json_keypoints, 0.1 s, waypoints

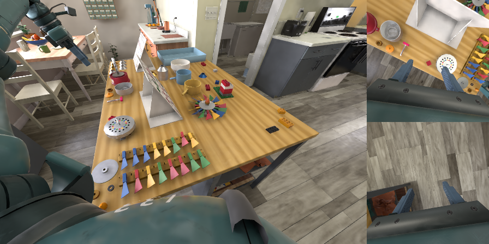R 444 -713 944, 21 -26 -94, -76 -65 1, 73. L 497 615 1123, 30 -19 -94, -57 -82 -1, 73. Base. Head 20 44. Camera 107 28 1298, 68 25 -69, 34 -94 0
{"right": {"points": [418.8, -681.9, 1057.0, 479.4, -682.7, 943.5, 409.1, -743.2, 944.3]}, "left": {"points": [461.4, 638.3, 1234.7, 470.6, 576.9, 1122.0, 523.5, 653.4, 1123.0]}, "base": [0.0, 0.0, 0.000], "head": [0.350, 0.763]}

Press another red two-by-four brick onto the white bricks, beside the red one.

{"right": {"points": [419.1, -681.8, 1057.1, 478.8, -682.5, 943.1, 408.6, -743.1, 944.4]}, "left": {"points": [458.8, 632.4, 1211.1, 472.7, 580.6, 1097.3, 511.9, 645.6, 1097.8]}, "base": [-0.1, 0.5, 0.000], "head": [0.346, 0.763]}
